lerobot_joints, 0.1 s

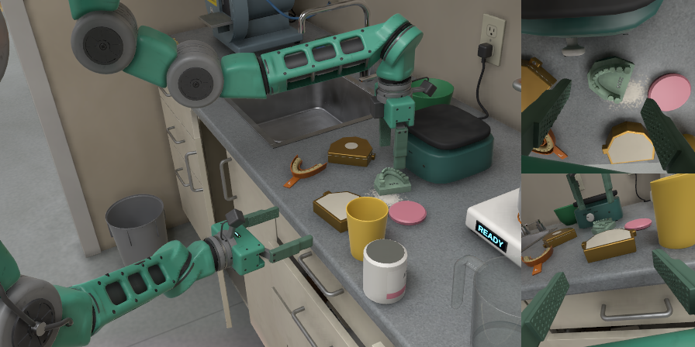R joints -72 -26 25 64 53 47 113, 283 173 29, 81 58 -11, 58 -81 0, 104. L joints 12 -3 47 53 139 119 138, 497 346 82, 0 0 -100, 19 -98 0, 86. Torso joints 647. Base. Camera 350 -695 709, -11 84 -54, 99 7 -9
{"right_j1.pos": -71.9, "right_j2.pos": -25.6, "right_j3.pos": 24.5, "right_j4.pos": 63.9, "right_j5.pos": 52.9, "right_j6.pos": 47.1, "right_j7.pos": 113.3, "right_grip.pos": 100, "left_j1.pos": 12.4, "left_j2.pos": -3.0, "left_j3.pos": 46.7, "left_j4.pos": 53.1, "left_j5.pos": 139.4, "left_j6.pos": 119.3, "left_j7.pos": 137.9, "left_grip.pos": 82, "t1.pos": 646.6, "forward.pos": 0.0, "left.pos": 0.0, "turn_left.pos": 0.0}

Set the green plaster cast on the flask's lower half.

{"right_j1.pos": -72.0, "right_j2.pos": -25.6, "right_j3.pos": 24.5, "right_j4.pos": 63.9, "right_j5.pos": 52.9, "right_j6.pos": 47.1, "right_j7.pos": 113.3, "right_grip.pos": 100, "left_j1.pos": 12.5, "left_j2.pos": -3.1, "left_j3.pos": 46.3, "left_j4.pos": 53.3, "left_j5.pos": 139.9, "left_j6.pos": 118.6, "left_j7.pos": 138.1, "left_grip.pos": 82, "t1.pos": 646.5, "forward.pos": 0.0, "left.pos": 0.1, "turn_left.pos": 0.0}
